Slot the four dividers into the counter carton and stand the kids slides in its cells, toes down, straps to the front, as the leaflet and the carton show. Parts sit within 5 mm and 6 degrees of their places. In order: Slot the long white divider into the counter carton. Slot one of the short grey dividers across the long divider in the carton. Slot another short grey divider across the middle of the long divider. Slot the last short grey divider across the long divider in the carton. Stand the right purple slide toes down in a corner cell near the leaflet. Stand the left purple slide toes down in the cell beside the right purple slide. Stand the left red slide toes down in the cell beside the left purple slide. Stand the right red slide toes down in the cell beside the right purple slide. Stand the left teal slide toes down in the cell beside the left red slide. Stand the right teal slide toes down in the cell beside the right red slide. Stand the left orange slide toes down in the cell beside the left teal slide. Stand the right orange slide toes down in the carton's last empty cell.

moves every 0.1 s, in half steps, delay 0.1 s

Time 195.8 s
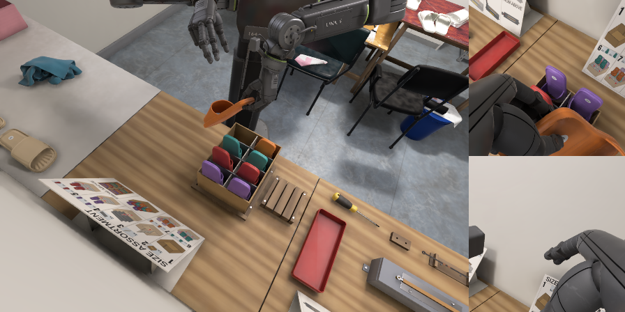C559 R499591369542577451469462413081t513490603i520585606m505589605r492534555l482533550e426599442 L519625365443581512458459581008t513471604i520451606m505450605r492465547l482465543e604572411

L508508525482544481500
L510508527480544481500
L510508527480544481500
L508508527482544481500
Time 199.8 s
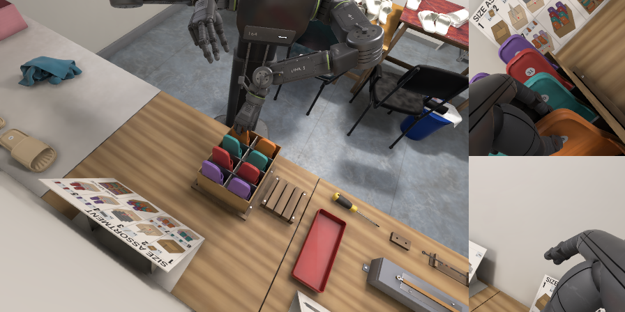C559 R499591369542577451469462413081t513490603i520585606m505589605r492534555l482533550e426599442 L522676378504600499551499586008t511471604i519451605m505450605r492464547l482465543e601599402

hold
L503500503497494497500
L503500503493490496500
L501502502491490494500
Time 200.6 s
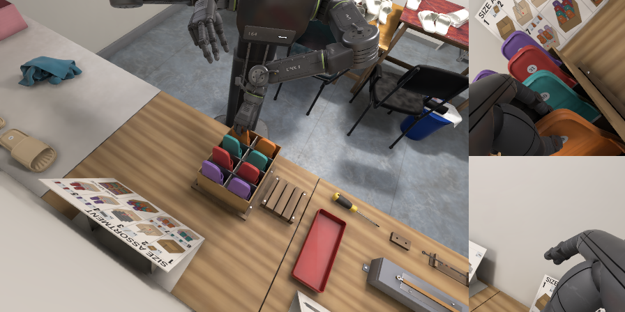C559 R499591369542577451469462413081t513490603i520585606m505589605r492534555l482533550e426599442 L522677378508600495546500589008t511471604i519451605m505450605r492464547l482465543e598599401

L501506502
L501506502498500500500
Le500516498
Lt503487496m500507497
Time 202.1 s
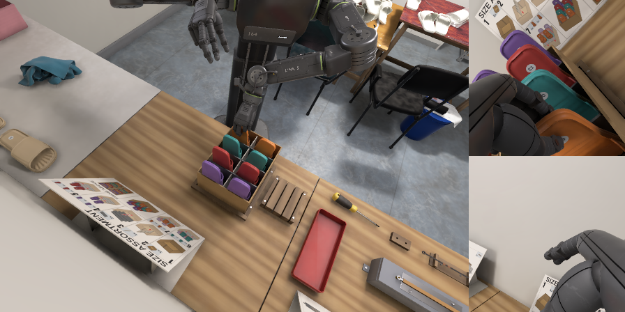C559 R499591369542577451469462413081t513490603i520585606m505589605r492534555l482533550e426599442 L522677378509599495546501589010t512473605i520450605m505449605r492464547l482465543e598601401

Lt500501500i499498500m500498500
Lt500502500i499498500m500498500
Lt500504500i500495500m500495500
Lt501508500i501491500m500491500r500500501l501502502
Lt501507500r500502505l500502504
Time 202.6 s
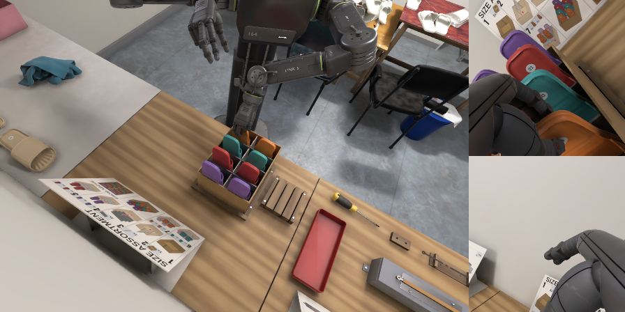C559 R499591369542577451469462413081t513490603i520585606m505589605r492534555l482533550e426599442 L522677378509599495546501589020t512477605i519445605m505444605r492464547l482466543e598601401

Lr500501504l500501503
Lr500502504l500500502
Li500499500r500502503l500500501
Lr500501503l500500501
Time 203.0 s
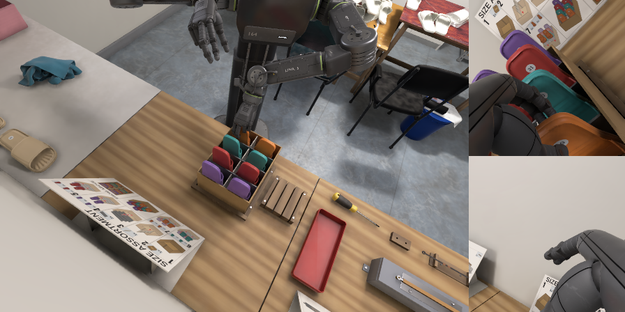C559 R499591369542577451469462413081t513490603i520585606m505589605r492534555l482533550e426599442 L522677378509599495546501589029t513481604i520440605m505439605r492467553l482467547e598601401

Ll500500501
Ll501500501
Lr500499501l501500501
Ll500500501
Ll500500502
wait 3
L501476502
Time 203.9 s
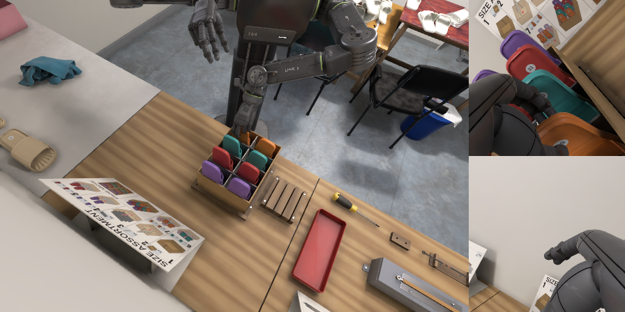C559 R499591369542577451469462413081t513490603i520585606m505589605r492534555l482533550e426599442 L522677378509599495546501589030t513482604i520439605m505439605r492466555l482467550e598601401

L499444504t500502500i500498500m500499500
L503408503t500508500i500493500m500493500e512442511
L512382501t500513500i500488500m500488500
L531368493t500513500i500488500m500487500
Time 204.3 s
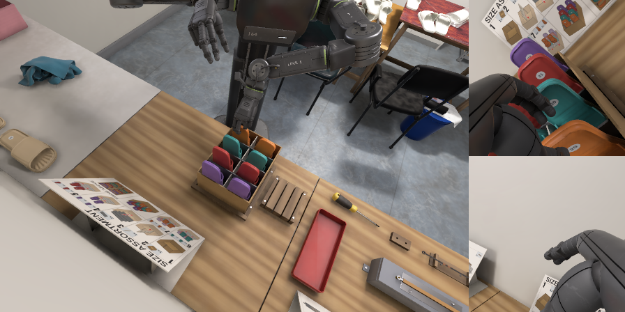C559 R499591369542577451469462413081t513490603i520585606m505589605r492534555l482533550e426599442 L522666378509599494546501589044t513489605i520433605m505433605r492466555l482467550e600594402

L549366485i500492500
L563368478e574430532
L570372474m500499500e576436535
L565386477e568446535
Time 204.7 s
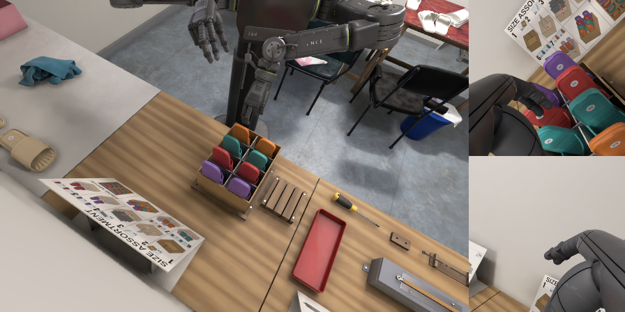C559 R499591369542577451469462413081t513490603i520585606m505589605r492534555l482533550e426599442 L530646375509599494546501589060t513497605i520425605m505424605r492466555l482467550e611583407

L556406481
L538436489
hold
hold
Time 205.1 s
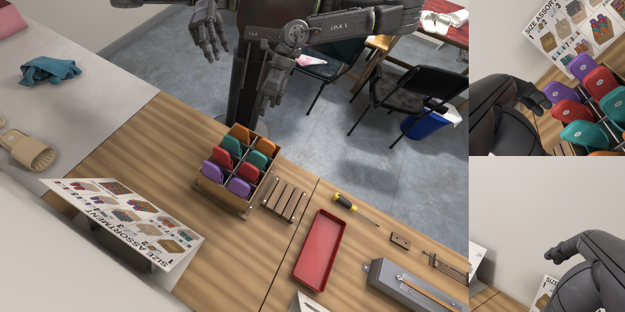C559 R499591369542577451469462413081t513490603i520585606m505589605r492534555l482533550e426599442 L537634373509599495546501589060t512497605i520425605m505424605r492466555l482467550e618578411

L504494501
hold
hold
hold
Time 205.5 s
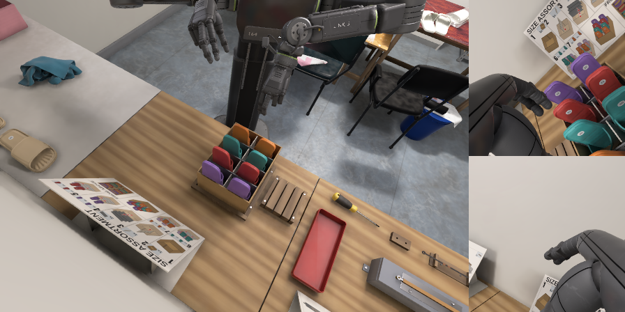C559 R499591369542577451469462413081t513490603i520585606m505589605r492534555l482533550e426599442 L537634373509599495546501589060t512497605i520425605m505424605r492466555l482467550e618577411

hold
hold
hold
hold
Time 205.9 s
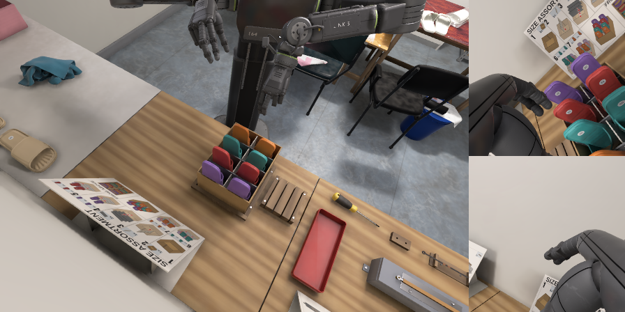C559 R499591369542577451469462413081t513490603i520585606m505589605r492534555l482533550e426599442 L537634373509599495546501589060t512497605i520425605m505424605r492466555l482467550e618577411

hold
hold
hold
hold
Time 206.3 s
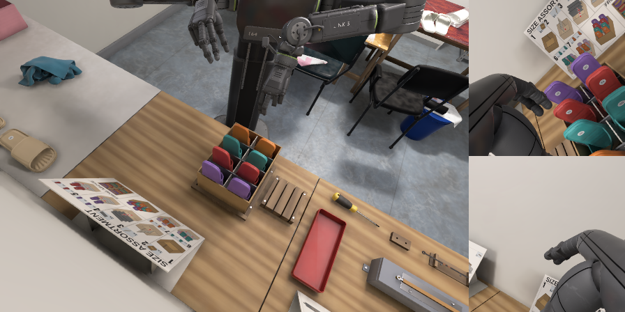C559 R499591369542577451469462413081t513490603i520585606m505589605r492534555l482533550e426599442 L537634373509599495546501589060t512497605i520425605m505424605r492466555l482467550e618577411

done
